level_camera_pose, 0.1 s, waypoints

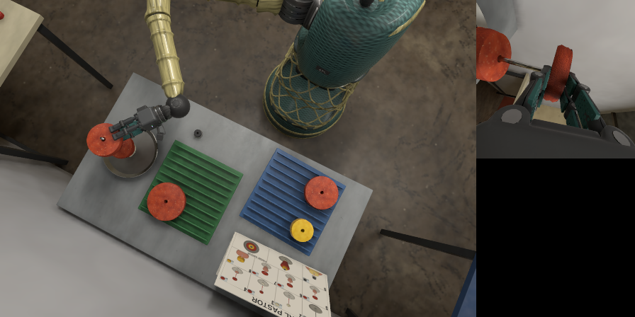R -433 975 219, -90 -1 -43, 1 -100 0, 28. Base. Camera 1229, -1 99 13, 100 1 0
R392744305410499457501400500028 B500500500

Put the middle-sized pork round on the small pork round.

R392761305410500456500400500000
